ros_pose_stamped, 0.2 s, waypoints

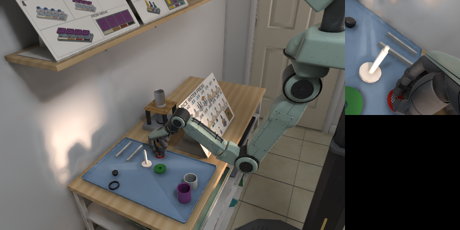R 618 162 31, 0 0 -100, 100 5 0, 5, tips 20 42 148, 31 64 149, 9 68 150, -13 48 74. Base. Camera -70 902 877, 53 -66 -53, -80 -59 -6
pose: {position: {x: 0.6184, y: 0.1621, z: 0.0307}, orientation: {x: -0.688, y: -0.726, z: 0.000, w: 0.001}}
gripper: {position: 0.0053}
thumb: {thumb_x: 0.0201, thumb_y: 0.0415, thumb_z: 0.1476}
index: {index_x: 0.0307, index_y: 0.0643, index_z: 0.1492}
middle: {middle_x: 0.0085, middle_y: 0.0676, middle_z: 0.1495}
ring: {ring_x: -0.0134, ring_y: 0.0483, ring_z: 0.0739}
base: {forward: 0.0000, left: 0.0000, turn_left: 0.000}

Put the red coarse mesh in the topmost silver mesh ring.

pose: {position: {x: 0.6198, y: 0.1630, z: 0.0424}, orientation: {x: -0.694, y: -0.720, z: 0.000, w: 0.000}}
gripper: {position: 0.0000}
thumb: {thumb_x: 0.0202, thumb_y: 0.0456, thumb_z: 0.1468}
index: {index_x: 0.0308, index_y: 0.0630, index_z: 0.1499}
middle: {middle_x: 0.0084, middle_y: 0.0651, middle_z: 0.1486}
ring: {ring_x: -0.0134, ring_y: 0.0493, ring_z: 0.0709}
base: {forward: 0.0001, left: 0.0000, turn_left: -0.001}
